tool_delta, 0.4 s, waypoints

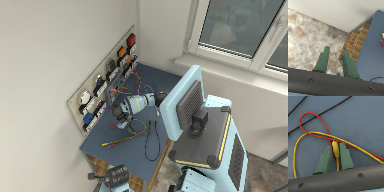R -60 1256 693, 51 81 -30, -50 -1 -87, 18. L -177 986 269, -41 91 9, 25 1 97, 28. Base. Camera 1279, 1 78 63, 100 -1 0

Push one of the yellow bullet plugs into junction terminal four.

R496500505500500500500 L500500500 B500500500
